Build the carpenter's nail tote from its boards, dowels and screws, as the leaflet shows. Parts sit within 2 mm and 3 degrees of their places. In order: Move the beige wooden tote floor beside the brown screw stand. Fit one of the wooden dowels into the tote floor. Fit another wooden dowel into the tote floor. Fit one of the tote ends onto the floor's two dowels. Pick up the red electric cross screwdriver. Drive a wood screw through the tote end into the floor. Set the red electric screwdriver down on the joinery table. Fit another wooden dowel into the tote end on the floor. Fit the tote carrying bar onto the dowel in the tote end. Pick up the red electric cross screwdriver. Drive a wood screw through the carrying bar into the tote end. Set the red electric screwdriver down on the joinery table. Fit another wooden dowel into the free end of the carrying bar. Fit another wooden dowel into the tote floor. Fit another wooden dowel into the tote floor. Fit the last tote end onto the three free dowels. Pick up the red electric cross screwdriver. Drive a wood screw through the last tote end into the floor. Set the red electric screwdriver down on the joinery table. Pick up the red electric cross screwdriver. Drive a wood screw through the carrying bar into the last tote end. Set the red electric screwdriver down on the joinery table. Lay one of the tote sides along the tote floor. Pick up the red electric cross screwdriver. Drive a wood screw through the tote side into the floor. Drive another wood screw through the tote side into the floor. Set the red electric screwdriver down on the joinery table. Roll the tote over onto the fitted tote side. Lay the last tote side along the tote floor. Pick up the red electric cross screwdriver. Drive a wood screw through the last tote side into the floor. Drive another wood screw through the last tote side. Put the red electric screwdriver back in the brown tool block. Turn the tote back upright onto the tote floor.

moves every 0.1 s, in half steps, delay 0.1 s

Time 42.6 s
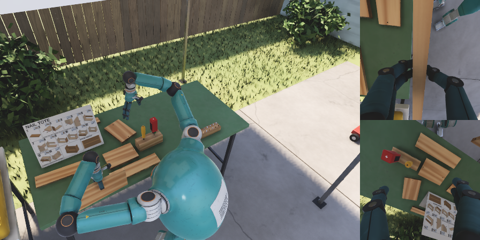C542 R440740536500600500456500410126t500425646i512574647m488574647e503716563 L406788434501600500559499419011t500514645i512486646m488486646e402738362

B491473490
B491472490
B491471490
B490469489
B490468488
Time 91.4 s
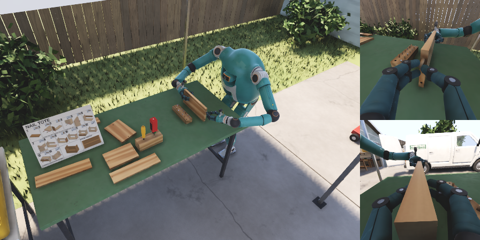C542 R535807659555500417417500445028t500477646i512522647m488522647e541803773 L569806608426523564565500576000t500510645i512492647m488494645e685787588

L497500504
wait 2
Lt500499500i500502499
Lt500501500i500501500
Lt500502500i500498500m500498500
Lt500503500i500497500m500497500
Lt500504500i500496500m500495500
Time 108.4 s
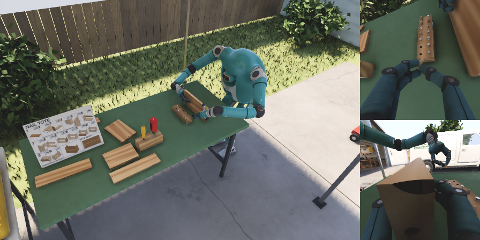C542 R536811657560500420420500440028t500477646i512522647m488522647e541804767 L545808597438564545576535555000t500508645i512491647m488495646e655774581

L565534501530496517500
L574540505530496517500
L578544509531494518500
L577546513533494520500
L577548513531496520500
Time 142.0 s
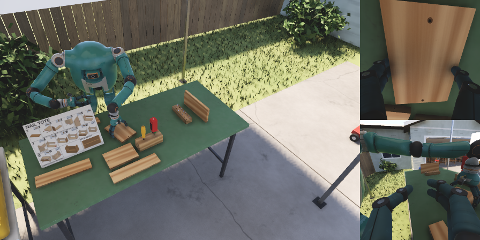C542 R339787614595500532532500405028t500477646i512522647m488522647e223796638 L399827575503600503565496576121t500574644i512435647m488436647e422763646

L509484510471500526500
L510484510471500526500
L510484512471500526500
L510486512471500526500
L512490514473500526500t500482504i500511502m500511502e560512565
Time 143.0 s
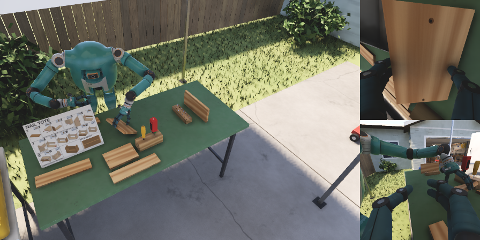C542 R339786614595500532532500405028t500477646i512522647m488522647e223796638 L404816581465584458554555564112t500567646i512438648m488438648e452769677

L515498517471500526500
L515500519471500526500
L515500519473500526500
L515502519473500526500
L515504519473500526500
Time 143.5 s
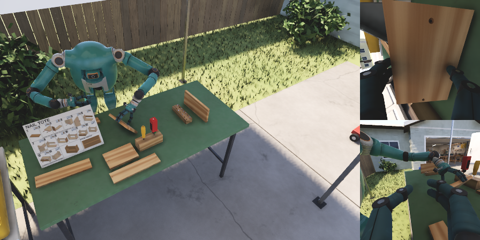C542 R339786614595500532532500405028t500477646i512522647m488522647e223796638 L408813586450563441541577548109t500564647i512438648m488438648e458774694

L515506517474500524500t500487502i500511501m500511501
L514506515476498522500
L509506510483498515500
L502508502
hold
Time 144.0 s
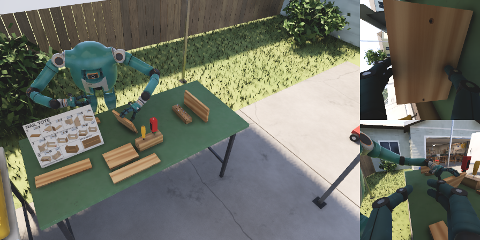C542 R339786614595500532532500405028t500477646i512522647m488522647e223796638 L412812590442543431528590533104t500560647i512439647m488439647e457783704

hold
L505504507502500498500
L513500516507500495500
L520500524509502493500t500492500i500512501m500512501e516466513
L524500526512502492500e516462513
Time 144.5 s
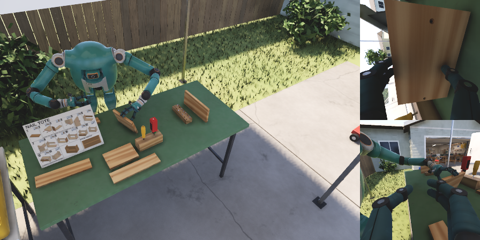C542 R339786614595500532532500405028t500477646i512522647m488522647e223796638 L413811591443546432530589535095t500552648i512440647m488440648e459778705

L524500526514500490500t500496499m500512500
L522502526514500490500
L522504524514500490500t500497499i500512500m500512500
L517508519512500492500t500501499i500510500m500509500
Lt500507499i500505500m500505500
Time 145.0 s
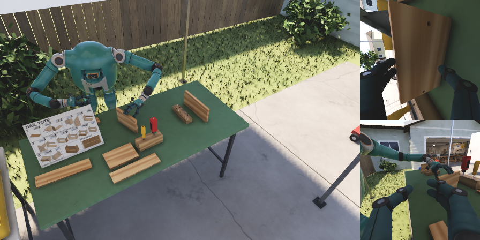C542 R339786614595500532532500405028t500477646i512522647m488522647e223796638 L419808598447556436537583542085t500546647i512444647m488444647e462769708

Lt500512499i500502500m500501500
L504512503t500507499m500503500
Li500505500
L502508502i500507500m500507501
Li500508500m500508501
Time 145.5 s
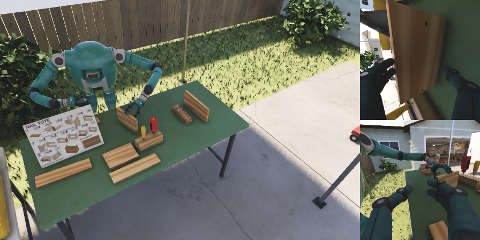C542 R339786614595500532532500405028t500477646i512522647m488522647e223796638 L419809599447557437537582543097t500555646i512441646m488441646e462769709

L500500500500500500500i500509501
Li500509502m500509502
L502504500i500509502m500508502
Lm500507501
Li500508501m500507501
Lt500499500i500504501m500504501
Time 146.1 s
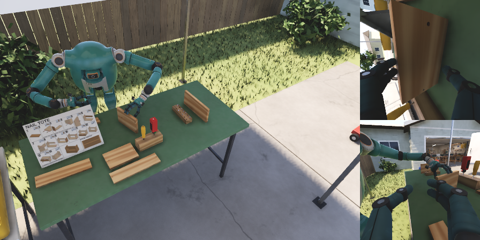C542 R339786614595500532532500405028t500477646i512522647m488522647e223796638 L419808598447556437537583542093t500555646i512445647m488445647e462769709

L498500498507500497500t500496500i500501500m500501500
L495490495511500496500i500501500m500499500
L491488492518500489500i500500499
L489492492523500482500t500498500i500499500
L491496490526500478500
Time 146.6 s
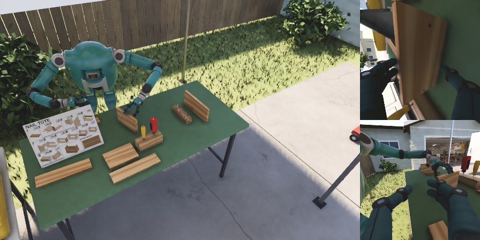C542 R339786614595500532532500405028t500477646i512522647m488522647e223796638 L418806597452567444543574552090t500552646i512445646m488445647e462764703

L493500491526500476500t500502500i500502501m500501500
L491502490528500476500t500492500i500511501m500508501
L491502490528500476500t500498500i500505500m500504500
L491502490529502474500i500504500m500504500
L491502490527502474500i500503499m500503499
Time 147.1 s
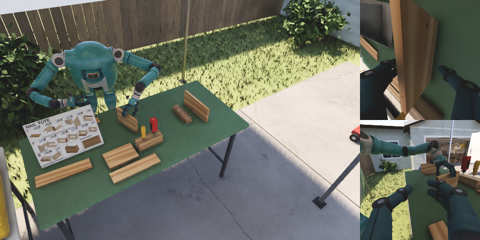C542 R339786614595500532532500405028t500477646i512522647m488522647e223796638 L416807595469588465557547567081t500548646i512451647m488450647e458760686

L490502490526500476500t500500499i500504500m500504500
L490502490528500476500t500498500i500504500m500504500
L491502490528500476500t500497500i500505500m500505500
L491502490526500476500t500497500i500505500
L491504490526500476500t500497500i500505500m500504500
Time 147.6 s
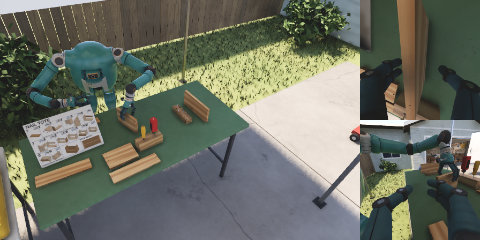C542 R339786614595500532532500405028t500477646i512522647m488522647e223796638 L415808593489599489564515575073t500547646i512457647m488456647e449757668

L491502490524500478500t500497500i500505500m500505500
L493502495517500485500t500497500i500505500m500505500
Lt500496500i500505500m500505500
Lt500495500i500505500m500505500
L502500500t500495500i500505500m500505500
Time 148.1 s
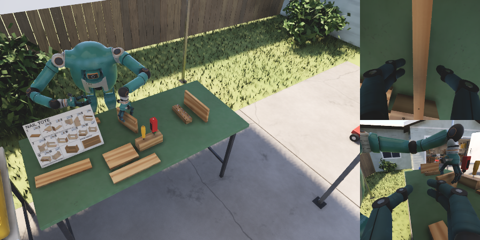C542 R339786614595500532532500405028t500477646i512522647m488522647e223796638 L414808592501600501565498576061t500541646i512464647m488462647e442756660

Lt500495500i500505500m500505500
Lt500495500i500505500m500505500
Lt500495500i500505500m500505500
Lt500495500i500505500m500505500
Lt500495500i500505500m500506500
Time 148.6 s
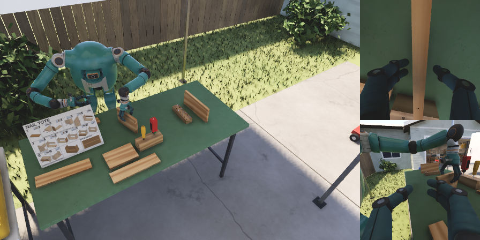C542 R339786614595500532532500405028t500477646i512522647m488522647e223796638 L414808592500600501565499576047t500534646i512471647m488469647e442756660

Lt500495500i500506500m500506500
Lt500495500i500506500m500506500
Lt500495500i500506500m500506500
Lt500495500i500506500m500506500
Lt500494500i500506500m500506500
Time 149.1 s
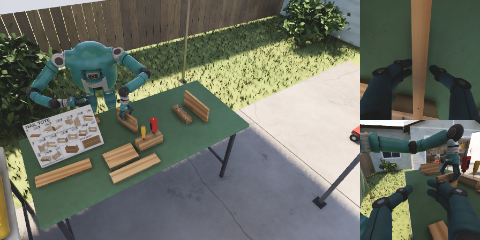C542 R339786614595500532532500405028t500477646i512522647m488522647e223796638 L414808592500600501565499576031t500527646i512479647m488477647e442756660

Lt500495500i500506500m500506500
Lt500494500i500506500m500506500
Lt500495500i500506500m500506500
Lt500495500i500506500m500506500
Lt500495500i500506500m500506500
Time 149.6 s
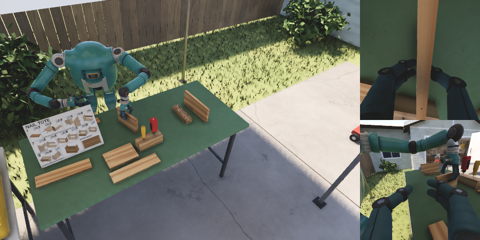C542 R339786614595500532532500405028t500477646i512522647m488522647e223796638 L414808592500600501565499576016t500519646i512486647m488486647e442756660

Lt500500499i500501499m500506499
Lt500490496i500509496m500507497
Lt500478490i500517492m500515493
Lt500468483i500524488m500522488
Lt500469483i500525488m500523488
hold
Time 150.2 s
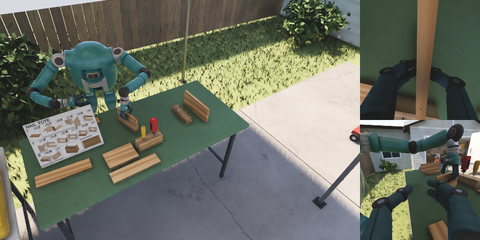C542 R339786614595500532532500405028t500477646i512522647m488522647e223796638 L414808592500600501565499576012t500517645i512488647m488488647e442756660

hold
L500496500
Li500525487
hold
hold
